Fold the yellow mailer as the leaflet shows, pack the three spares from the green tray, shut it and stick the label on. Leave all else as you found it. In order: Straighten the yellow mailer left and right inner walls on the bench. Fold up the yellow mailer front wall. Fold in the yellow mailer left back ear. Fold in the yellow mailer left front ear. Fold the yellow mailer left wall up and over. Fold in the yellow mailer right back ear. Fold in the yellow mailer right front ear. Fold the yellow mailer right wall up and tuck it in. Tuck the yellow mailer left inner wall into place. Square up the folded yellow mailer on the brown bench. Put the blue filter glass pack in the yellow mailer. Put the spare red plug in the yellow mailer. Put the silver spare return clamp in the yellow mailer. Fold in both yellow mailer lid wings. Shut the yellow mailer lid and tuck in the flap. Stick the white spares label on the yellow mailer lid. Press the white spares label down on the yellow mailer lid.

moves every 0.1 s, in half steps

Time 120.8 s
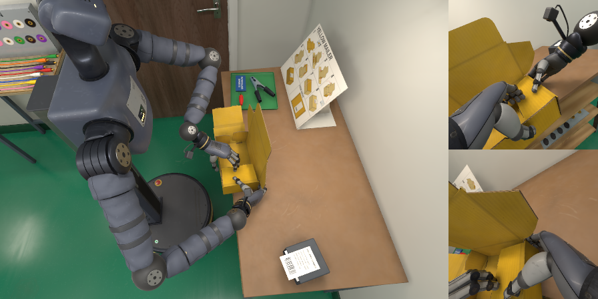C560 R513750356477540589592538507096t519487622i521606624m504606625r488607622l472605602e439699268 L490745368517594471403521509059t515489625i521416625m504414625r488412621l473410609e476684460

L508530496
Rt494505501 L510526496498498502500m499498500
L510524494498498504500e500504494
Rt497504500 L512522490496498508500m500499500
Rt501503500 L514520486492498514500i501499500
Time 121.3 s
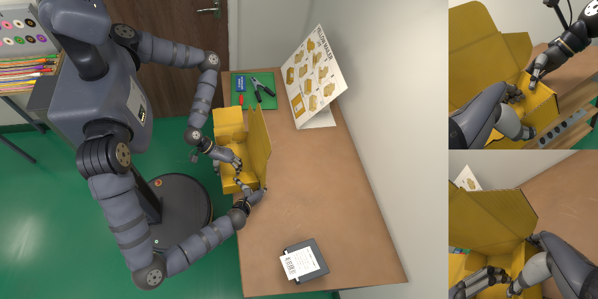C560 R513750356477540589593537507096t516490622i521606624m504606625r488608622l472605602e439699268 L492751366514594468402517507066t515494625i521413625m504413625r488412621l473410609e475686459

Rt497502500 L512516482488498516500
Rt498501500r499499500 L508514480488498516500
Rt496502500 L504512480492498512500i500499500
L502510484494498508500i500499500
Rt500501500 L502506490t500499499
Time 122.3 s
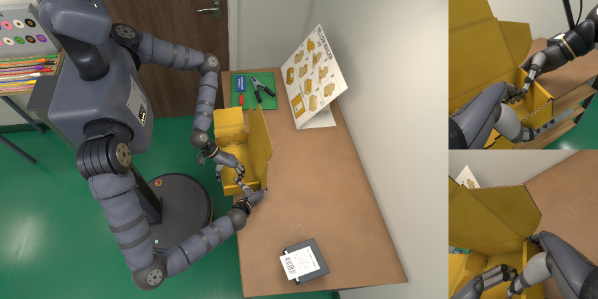C560 R513750356477540589593537507096t515490623i521606624m504606625r487608621l472605602e439699268 L493754361504592461400506504067t515494624i521412625m504412625r488412621l473410609e474688458

R500500500500500504500t500498499 Li501500501
R504494498498496520500t496499499 Lt499498501
R508490494501488534500t496499499
R512494486506470530500t499499500r500496502
R512500482514452516500r500495502 Li500500499
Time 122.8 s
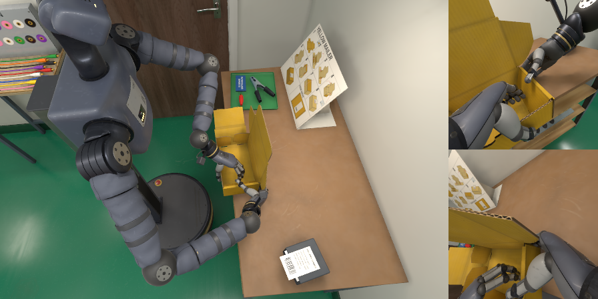C560 R515748354457532584582554521096t515487622i521605624m504606625r488609621l472605602e445698270 L493754361504592461400506504066t515494625i522413626m504412625r488412621l473410609e474689458

R510502480518448504500t500501501r499494502 Lt500496500i500498499m500501500r500505500l500504500
R504504482516454494500 Lt501491500i499501500m500503500
R492510488510470474500 Lt501486500i499503501m500504500
R482514494505488456500r499495501e472508488 Lt500491500i500502501m500502500
R474514500499506456500e445504469 Li500502500m500501500r500502500l500502500
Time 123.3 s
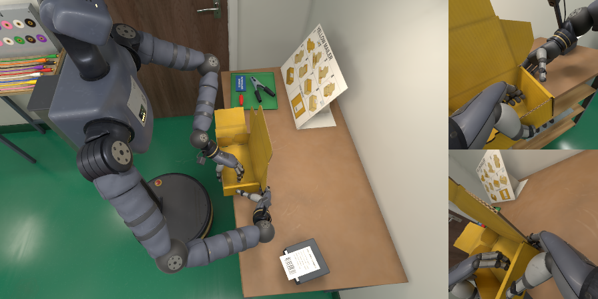C560 R514750350440534572580536549096t515488623i521606624m504608625r487606622l472605602e452702278 L493755361504592461400506505060t516490625i520414626m504416625r488416621l473414609e474689458

R474510504495516468500r500496501 Lt500496500i501500500
R482506504498512484500m499498501 Lt500498500
Lt500498500i501498500m500499500
R496502504500502500500i501497501m499497501r500498501 Lt500498500
L504500500t500498500
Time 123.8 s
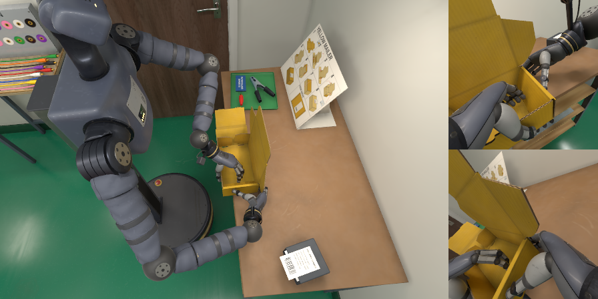C560 R512752351453544576588524541096t515487623i521607623m504607625r487605622l472605602e444703274 L493755361503592461400506505063t516493625i521414626m504415625r488418621l473416609e474688458

Rr501499501 Lt500498500i500497500
Ri500497501m500498500r501499500 L502500498500500500500
Rr501499500 L504500490498502502500
Ri500495501r501500500 L504502482498504502500t500498500i500498499e508496486
Ri500494502 L504502478498504502500t500497500e508496482
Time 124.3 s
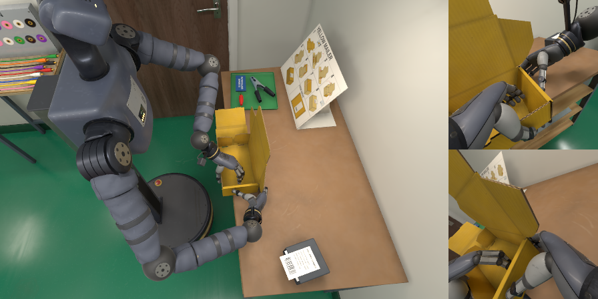C560 R512752351452544576588524541096t515487623i521605624m504606625r488605622l472605602e444703274 L493755359502592460400505506065t515494625i520412626m504415625r488418621l473416609e475688456

Ri500493502m501498500r500501500 L504502476498504502500t500496500i501500500
R496500506t500502501i500492503 L506500478t500497500
R494500510t500503501i500491503r499501499 L504500480500502502500i501500500
R494502512i500491502 L504502480
R494502514t504506502i500491502m500501500 L504504478
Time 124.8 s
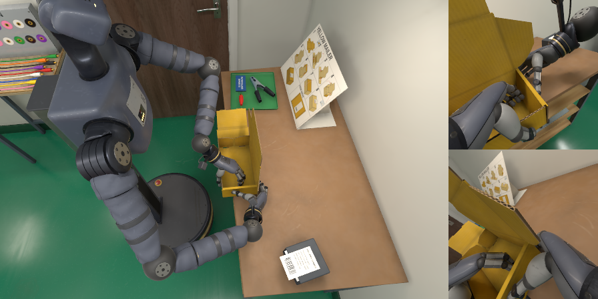C560 R512752351452544576588524541096t511484621i521601626m504605625r487606622l472605602e444703274 L494755355501592460400504507065t514494624i518414625m504415625r488418621l473416609e475689453

R492504516t505507503 L502504474t501497500
R492504516t507510504 L502506474498504504500
R492504516t509513505 L502506478
R492504514500502500500t511516506
Rt512518507 L500504486
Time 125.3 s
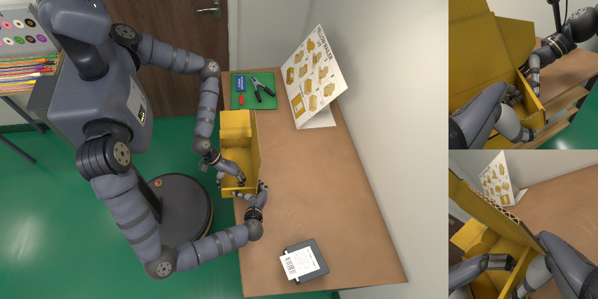C560 R512752351451544575587524543096t509479619i521600626m504606625r487606621l472605602e445703274 L494755353501592460400503506066t514496624i517414625m504415625r488418621l473416609e475689451

Rt513519507i501494501
Rt514521507
Rt515522507
Rt515524508i500493502
Rt515525507i500492502
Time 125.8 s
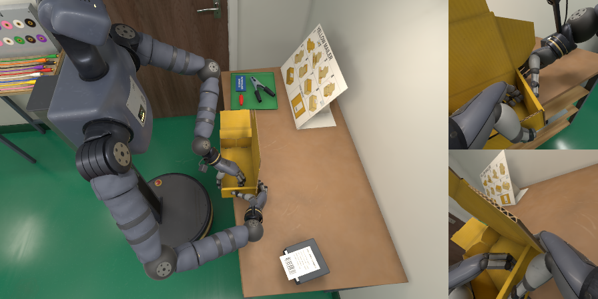C560 R512752351451544575587524543096t511481620i521601625m504606625r487606621l472605602e445703274 L494755352501592460400503506066t514496624i517414625m504415625r488418621l473416609e475689450

Rt516526507i500491502
Rt516527507i500490502
Rt517528507
Rt517529507i499490502 L500504488
R494502522t517531507 L500504484
R494502526t518532507 L502504480
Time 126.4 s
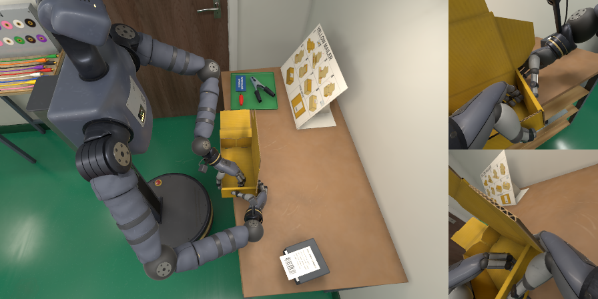C560 R511752351450544575587523544096t512482621i521602625m504606625r487606621l472605602e445703274 L494755352501592460400503506066t514496624i517414625m504415625r488418621l473416609e475689450

R494502526
R496502520t518531506
hold
Rt518532506
hold
Rt518533505
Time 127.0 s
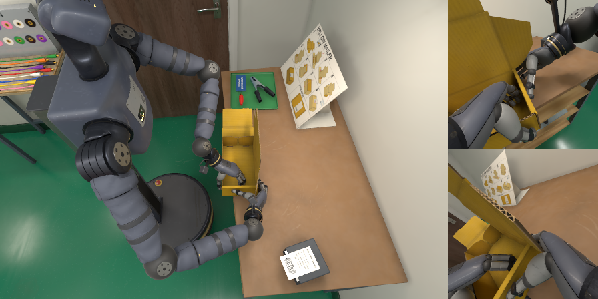C560 R512752352451544575587523543096t514485622i521603625m504606625r487606621l472605602e445703275 L494756352500592460400503505066t514495624i516414625m504414625r488418621l473416609e475690449

hold
Ri499488503 L498504486e506494490
L498506484
Rt518533505 L498508484
R496502518 L498510486
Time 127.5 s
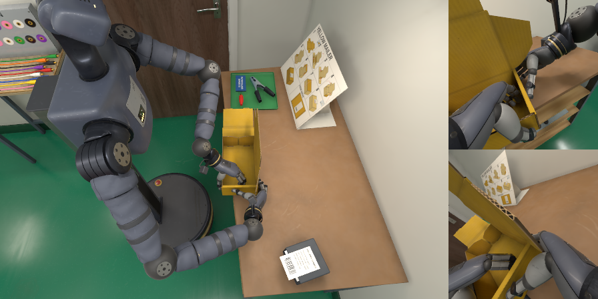C560 R511752352451544575587523544096t515486622i521605624m504607625r487606621l472605602e445703275 L494756352501592460400503505066t515495624i515413625m504414625r488418621l473416609e476689449

R496502512m499499501 L496506492
R496502506i498487503 L496504498
R496502502i498486503 L496502502
R498500498 L498500506
R498500500t512526503m500498500 L498500510
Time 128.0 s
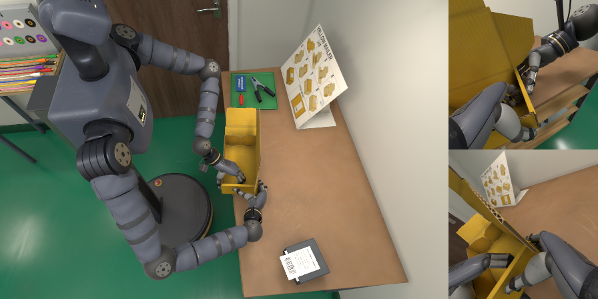C560 R511752351451544576587523543096t520493625i521605624m504607626r487606621l472605602e444703274 L494757353500592460400502506066t515494624i517412625m504414625r488418621l473416609e475689451

Rt509521502 L498498512
Rt506515501 L498498512
Rt503511501 L498498512
Rt501506501m500501500
Rt498501500 L500500502
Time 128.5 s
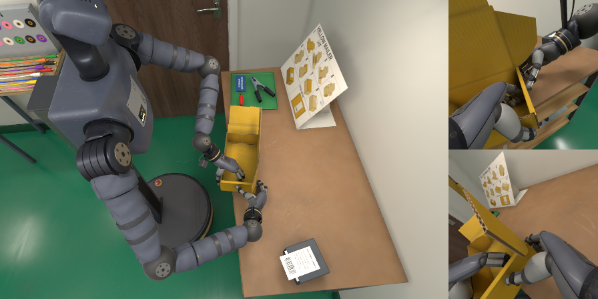C560 R512752351452543576588523542085t525504627i520601625m504606626r487606621l472605602e444703274 L493757357499591459400502508066t515494624i520412625m504414625r488418621l473416609e475689455

Rt497498500
Rt496496499
Rt495494499
Rt495492498
Rt495490498i501493502
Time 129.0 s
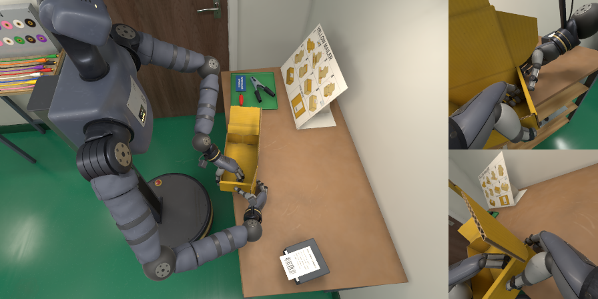C560 R512752351452544576588524541091t519497626i520598626m504606626r487606621l472605602e444703274 L493757357499591459400502508066t515495624i521412625m504414625r488418621l473416609e475689455

Rt496492498
Rt498494498
hold
R496502502i501495501 L504498500
R500502504498494500500 L508498500500496500500
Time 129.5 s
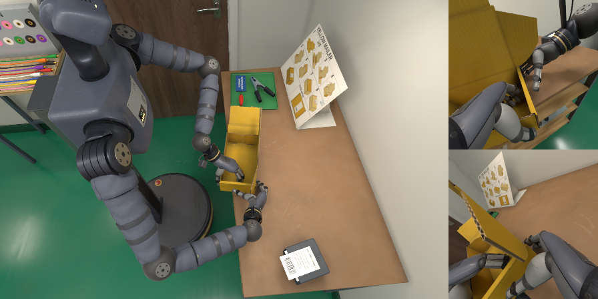C560 R512752351453544576588524541096t515488623i520598626m504606626r487606621l472605602e444703274 L493757357499591459400502508066t515495624i521412625m504414625r488418621l473416609e475689455

R506500506500488500500i501497500 L512498498500490500500e502500488
R510500508500486500500 L514498496500486500500e502502484
R512502508498486500500 L514500494500486500500
R510502506498484500500i500496501 L514500494500486500500
R510500506500484500500i500495501 L512498496500486498500
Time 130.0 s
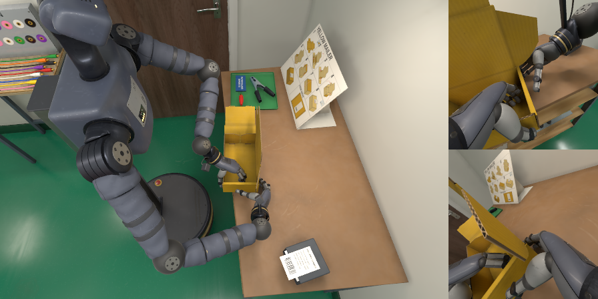C560 R515752352444544570583524551096t515487623i521600625m504606626r487606621l472605602e451704279 L496757355503591460400502496067t515495624i521412625m504414625r488418621l473416609e474691451

R510500506500486500500 L512498496500488498500
R512500504498488500500i500494501 L510498496500488500500
R516500496498492500500i500493502 L498498502
R520500484i500493502 L486496510
R519498460 L484488526t499500500i500501500m500498500r500494500l500495500e500492526
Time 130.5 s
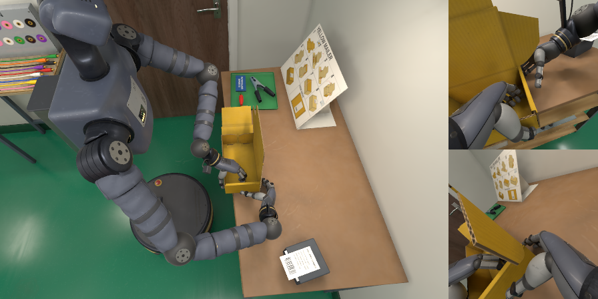C560 R519752351438544565578524558096t515487623i521594627m504606626r487606621l472605602e458703284 L496756356507591460401502488064t515493624i521412625m504414625r488418621l473416609e473693450

R515496440i500503499 L489474538l500496500e505482538
R511492424500500498500i500511497 L495452538t500502500e509472542
R505486420504500492500i500512497 L496434530t500501500l500499500e513466536
R493474430508504476500 L496424524502502500500e516458530
R479462446513506462500 L496422522504506496500e516456528
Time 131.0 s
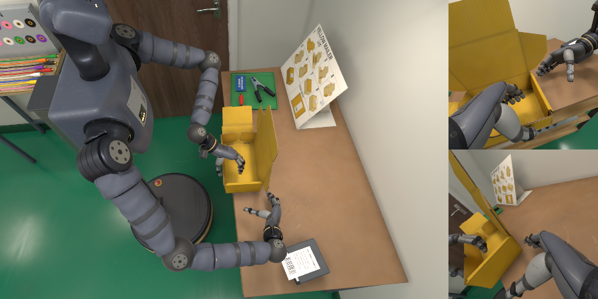C560 R521749333443547567580515557096t515487623i521605624m504606626r487606621l472605602e455700277 L494742365507592460401502489066t515494624i521413625m504413625r488412621l473411609e476685459

R471452456519508450500i500501500 L494430524508516492500l500499500e516450528
R465446465521510444500 L494446526512526486500e514448530
R465444469521510442500 L496462528518536480500e513444534
R466446471523510442500 L496474530522544476500e509442536
R465448469523510442500 L494480530524550474500e505440536
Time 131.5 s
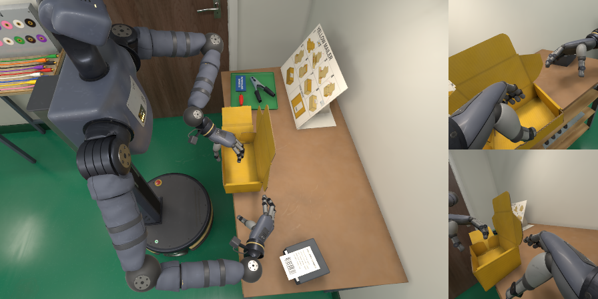C560 R514735323476555580579463548096t515487623i521606624m504606626r487606621l472605602e432700267 L493729372512595470403518517066t515494624i521413625m504413625r488412621l472410609e479670468

R468452471521508446500 L492482530524550474500e501442536
R480470482513506466500 L493484532526550472500e499442534
R494490496506502488500 L493484532526552472500e497436536
L495484532526552472500e493438536
L495484534524550472500e488440530
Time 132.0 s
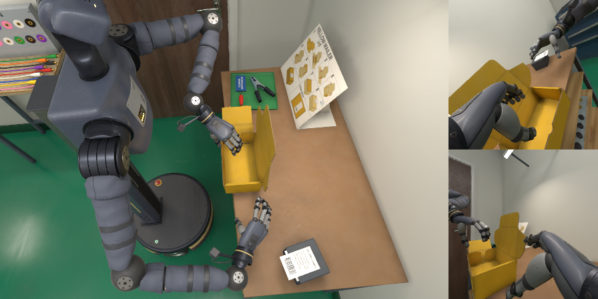C560 R510728319494551586568439540096t515487623i521606624m504606626r487606621l472605602e423703268 L492724381527595484430531565066t515494624i521413625m504413625r488412621l472410609e479654478

L493486534524550474500e488434530
R498500500 L493484532526550474500e481448536
L493484532526552472500e471468544
L493484534526552472500e467470549
L493486536526550474500e469464541
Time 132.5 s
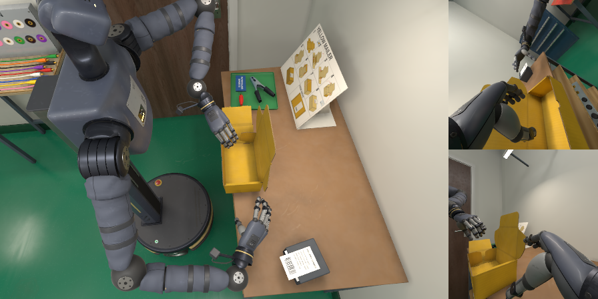C560 R510728319494550586568439540096t515487623i521606624m504606626r487606621l472605602e423703268 L491720389544589488472526593066t515494624i521413625m504413625r488412621l472410609e473642488

L495486532524546474500e474458528
L496492520514530484500
hold
hold
R500500500
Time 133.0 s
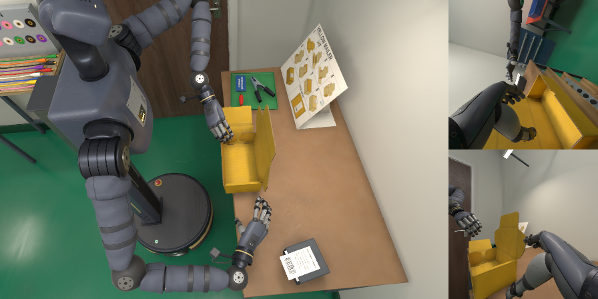C560 R510728319494550586568439540096t515487623i521606624m504606626r487606621l472605602e423703268 L490718395553583486502515599066t515494624i521413625m504413625r488412621l472410609e469636492

hold
hold
R498498500 L498498500
R498498500
R498498500
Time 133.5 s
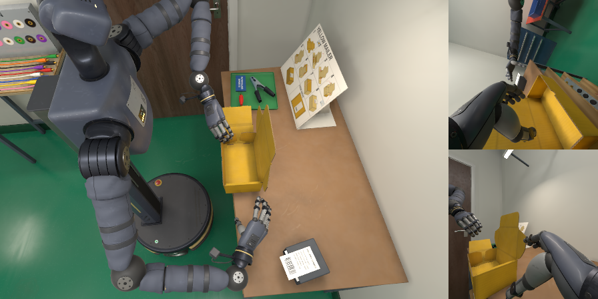C560 R510728319494550586568439540096t515487623i521606624m504606626r487606621l472605602e423703267 L490718395553584486502515599066t515494624i521413625m504413625r488412621l472410609e469636492

hold
hold
R492490514492484480500t500509501i500496501m500496499r500495500l500497502 L491508534484506508500t500501500i500499500m500499500r500499500l500499500
R486480526481468460500t500517501i500488501m500488499r500487500l500491505 L481518570466512517500
R483474534477466454500i500487501m500488500r500487500l500491505 L475524588460514519500
R481476536479468456500t500506500i500489500m500488500r500489500l500490504e526486494 L473528588464514519500
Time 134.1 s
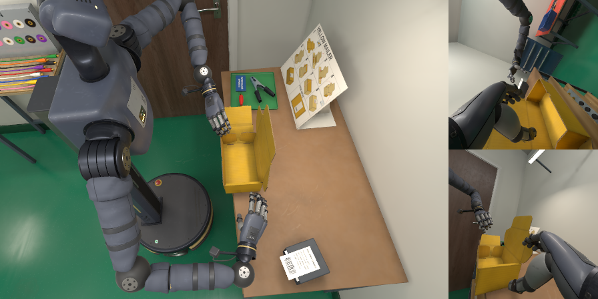C560 R508725323492561579545431557078t515502624i521594626m504596625r487595621l472597606e426702267 L486721405544583466506534594068t515495624i521412625m504412625r488411621l473410609e447650511

R483482534477468458500t500502500i500496499m500494500l500496502 L475528584466512521500e371576548
R489486532473470458500i500498500m500496500l500498501 L477528580462514521500e402550528
R493492542469476458500 L477526578460514521500e436532513
R495496558463482461500 L477526582460514521500
R497502572459490463500 L479528586460514519500
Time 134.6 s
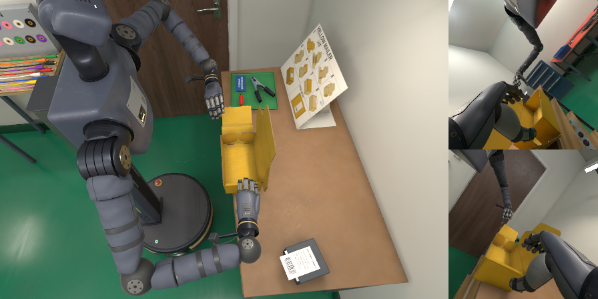C560 R505723334502582558501442582071t516504624i521590625m504590625r487590621l473592608e432698265 L479727427523573435508565576068t515495624i521412625m504412625r488411621l473410609e424663518

R499510580455498463500 L485528586464512517500
R505518586451504463500 L497524580472510514500
R509522590451510465500 L511522576480508512500
R509530588457512467500 L525520576490506508500
R509542580464510471500 L535520575496504504500
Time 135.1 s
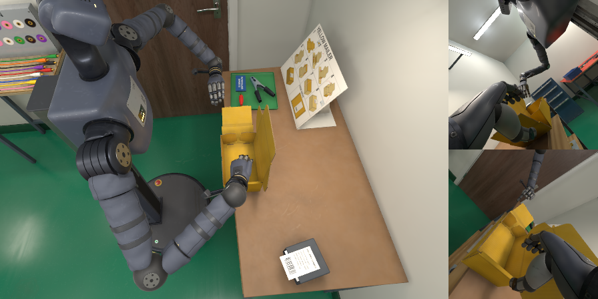C560 R507729355533593518492484598071t516504624i521590626m504589625r487590621l473592608e441699269 L479733449510557419504581558068t515495624i521412625m504412625r488411621l473410609e427670515

R511558568474508478500 L543524557
R511572552482506486500 L549534531
R509586536 L552546497e559540461
R508594526498500498500 L556554469
R506590520 L553552453
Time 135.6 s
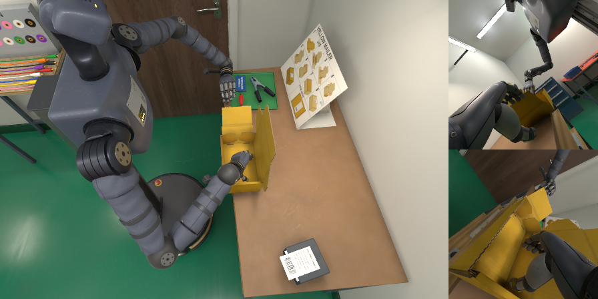C560 R510746368543590502495500600071t516504624i521590626m504589625r487590621l473592608e443710283 L491742457509557418504582557068t515495624i521412625m504412625r488411621l473410609e440680506

R504578518 L543546447
R502558512 L533536445
R500540504 L525526444
R500520500 L515514458
R500518496 L506506482
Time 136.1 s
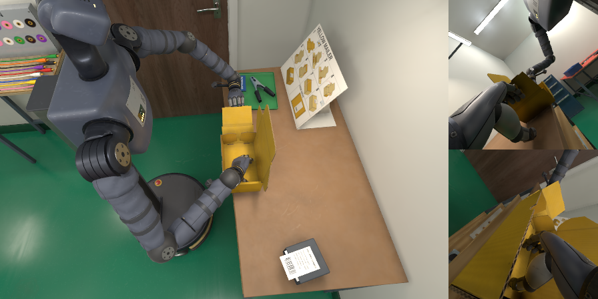C560 R511761371544590504495498600070t516504624i519589625m504589625r487590621l473592608e442713287 L500752442508557418504582557068t515495624i521412625m504412625r488411621l473410609e449689496

hold
Ri503501500
hold
hold
Ri504501500 L504500500
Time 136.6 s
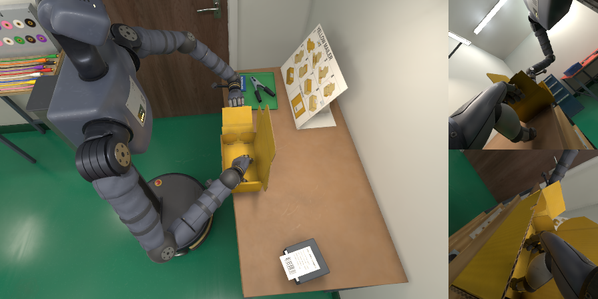C560 R511761371544590504495498600071t515504624i519589625m504589625r487590621l473592608e442714287 L500752442509557418504582558068t515495624i521412625m504412625r488411621l473410609e449689496

R500516496t500501501i504501501 L506500500
Ri504501501
Ri505501501
hold
Ri503500500m500499500
Rt501505500i501497500m500498500 L504500496
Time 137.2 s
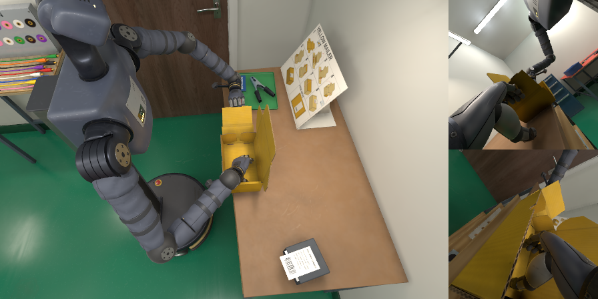C560 R511761371544589504495498600070t514504625i520589625m504589625r487590621l473592608e442714286 L501752441509557418504582558068t515495624i521412625m504412625r488411621l473410609e449689496

Rt501510500i501495500m500497500 L508492480502500500500
Rt501512500i501494501m500497500 L511484464504500500500
Rt502509500i502495501m500499500 L511476458506500500500
Rt502503500i502497501 L507472456506500500500
Rt502499500i502499500m500501500 L503474454508498502500
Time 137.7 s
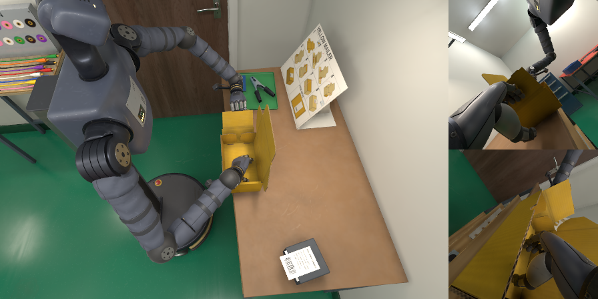C560 R511761371544589504495498600061t513511625i519588625m504587625r487590621l473592608e442714286 L502747431509561421504579561068t515495624i521412625m504412625r488411621l473410609e449685498

Rt502497500m500502500 L503478452508498502500
Ri502500500 L505484452508500500500
Rt502496500 L505488452506500500500e514488498
Rt502496500 L505494454
L505498456
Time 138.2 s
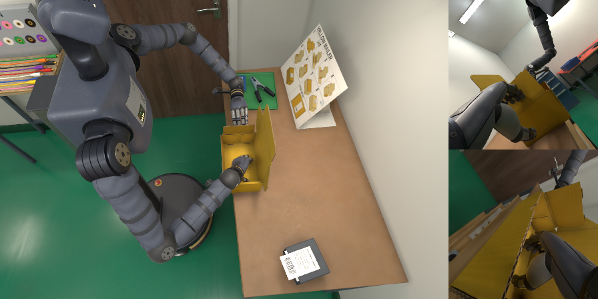C560 R511761371544589504495498600063t513510624i519588625m504588625r487590621l473592608e442713287 L503743419509565424504576565067t515495624i521414625m504412625r488411621l473410609e450681500

Rt502496500i502501501 L507500458
Rm500501500 L507500456i500496500
L507502454i500495500
Rt501498500 L505502458i500495500
Ri502501500 L504502476
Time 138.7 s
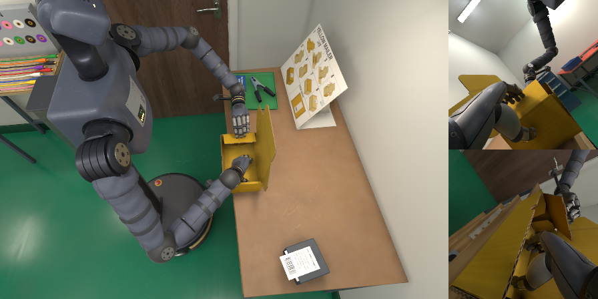C560 R511761371544589505495498600066t514508624i519588625m504589625r487590621l473592608e442713286 L504743409509565424504576565069t515495624i521410625m504412625r488411621l473410609e453683496

Li500501500
hold
L504504500
hold
hold
hold
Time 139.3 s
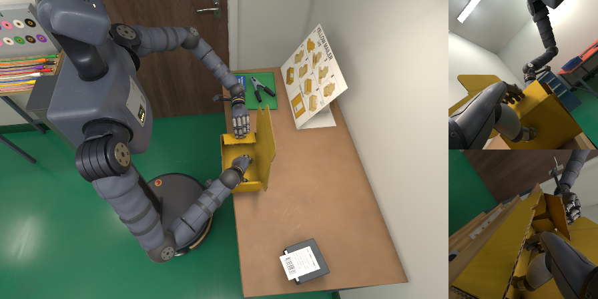C560 R511761371544589504495498600066t514508624i519588625m504589625r487590621l473592608e441713287 L504743409509565424504576565069t515495624i521411625m504411625r488411621l473410609e453683496

L506506496518496492500t500494500i500506500m500505500r500506500l500504500
L510510492534494485500l500504500
L512512492540492481500t500494500i500506500r500506500l500503500
L510514492542492481500t500495500i500506500m500505500r500505500l499499499
L510514494542490479500t500496500i500501500m500505500r500505500l499497498
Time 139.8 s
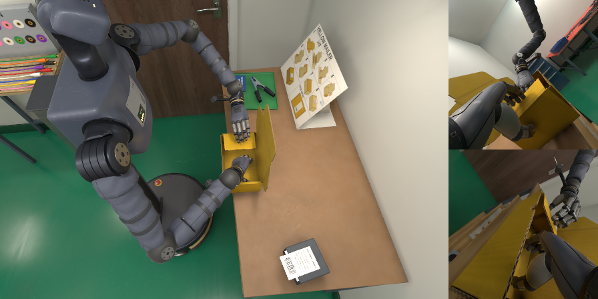C560 R511761371544589504495498600066t514507624i519588625m504589625r487590621l473592608e441713287 L506746408522581445509554583057t515488624i521415625m504417625r488418621l474418611e454676499

L512514494542488477500t500496500m500505500r500505500l499496498
L514516494540486475500t500496500m500505500r500505500l499492498
L514516496538486475500t500496500m499500500r500505500
L512516500532486477500t500496500m500499500r500505500
L512514502526486478500t500496500r500504500
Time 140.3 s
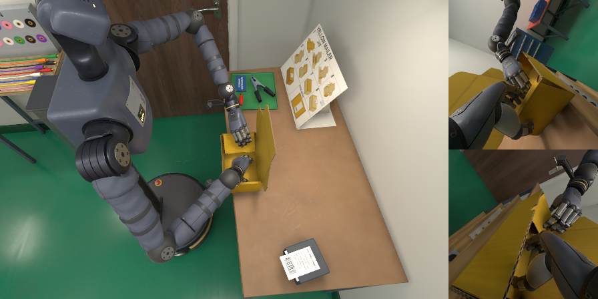C560 R511761371544589504495498600066t513508624i519588625m504589625r487590621l473592608e442713287 L509750408545586479506521598050t515482624i521414625m504420625r488426621l472411609e461666498

L510514502524486478500m500499500r500504500
L510514504522488480500t500497500r500504500
L510510504516490482500t500497500r500504500
L508510506512492484500r500504500
L504510506508494488500t500497500i500501500r500504500
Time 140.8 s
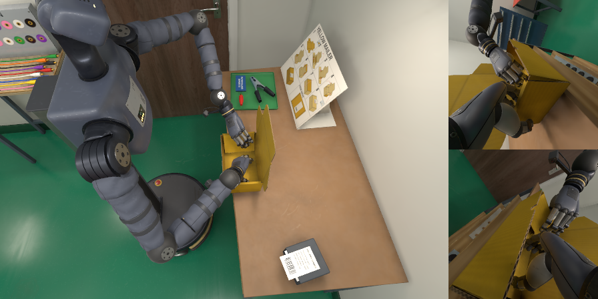C560 R511761371544590504495498600066t513508624i519588625m504589625r487590621l473592608e442713287 L511752409561579497498505600047t515478624i521414625m504420625r488432621l472410609e464665495

L504508508506496490500r500504500
L504508508504498490500t500497500r500499500
L504508508504498492500
L504508508502498492500t500497500
L506508506502498492500
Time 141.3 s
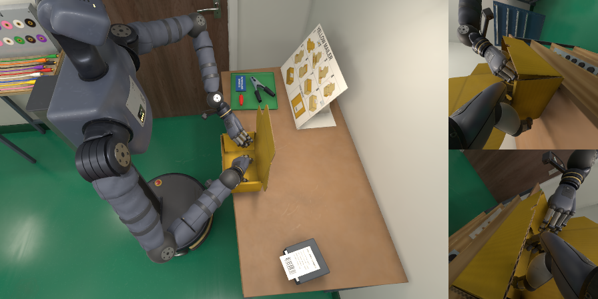C560 R511761371544589504495498600066t513508624i519588625m504589625r487590621l473592608e441713287 L512753411569572502496501600043t515474624i521413625m504420625r488432621l472410609e462669495

L506506506t500498500
L506504506t500498500r500501500
L508504506500500500500t500498500r500501500
Lt500498500r500501500
Lt499498500r500501500
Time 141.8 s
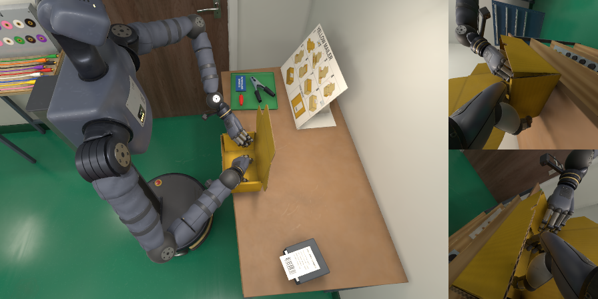C560 R511761371544589504495498600066t513508624i519588625m504589625r487590621l473592608e442713287 L512753411571571503496500600040t516471624i521413625m504420625r488430622l472410609e461670496

L506500504t499498500r500501500
Lt500498500
L506500502t500498500
L504500502t500498500
hold
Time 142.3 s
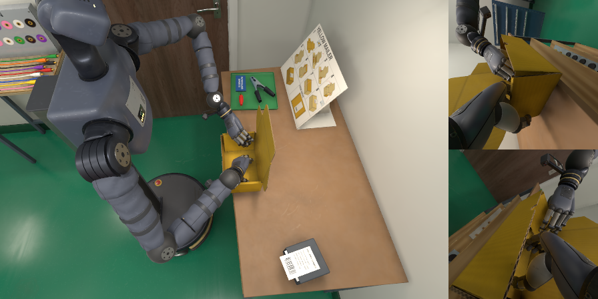C560 R511761371544589504495498600066t513507624i519588625m504589625r487590621l473592608e442713287 L513753412571571503496500600037t515468624i521413625m504419625r487430622l472410609e461670496

Lt500497499i500505501m500502500r500492500
Lt502480492i499515500m500507499
Lt504466483i499524498m500511498l500501500
Lt505466480i499525496m500511497l500502501
Lt504473485m500509498r500506499
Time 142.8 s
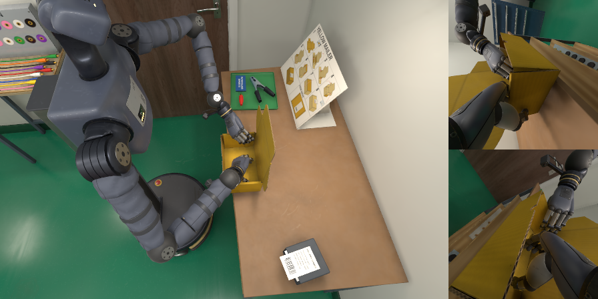C560 R511761371544590504495498600067t514507624i519587625m504589625r487590621l473592608e442713286 L513753413571571503495500600014t516455620i521426625m504428624r487422622l472411609e461670496

Lt504472484i500517496m500509498l500502501
Lt504473485r500507499l500501500
Lt504471483i500516496m501509498r500505499
Lt504472484m501509498r500505499l500499500
Li499513496r500504499
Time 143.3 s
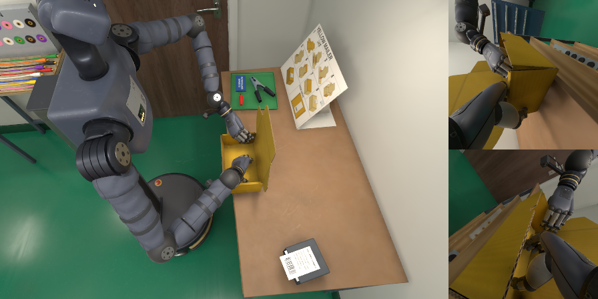C560 R511761371544590504495498600067t514505624i519586625m504589625r487590621l473592608e442713286 L513753413571571504495500600004t516451620i521433624m504432623r487431621l473415610e461670496

Lt504472483i499514496m500509497
Lt504471482m500510497
Lr501503500
hold
Lr500504500
Li500514495r500504499
Lr500505499
hold
L500502488t504471482
L498510486
L498518486i500513496
